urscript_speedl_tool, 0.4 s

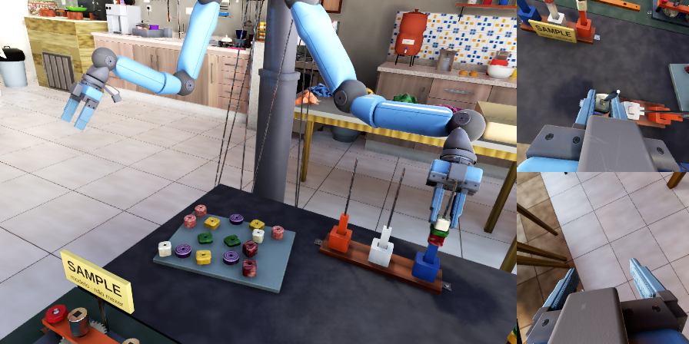R -571 348 1022, -38 82 -43, -75 0 67, 94. L 418 371 590, -29 76 -58, -89 0 45, 27. Base. Camera 536, 3 43 90, 100 -6 0

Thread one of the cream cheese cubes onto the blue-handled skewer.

speedl(in_tool([0.000, 0.000, 0.000, 0.00, 0.00, 0.00]), a=5) # right
rq_move(0) # right
speedl(in_tool([0.000, 0.000, 0.000, 0.00, 0.00, 0.00]), a=5) # left
rq_move(126) # left
set_base([0.000, 0.000, 0.000])
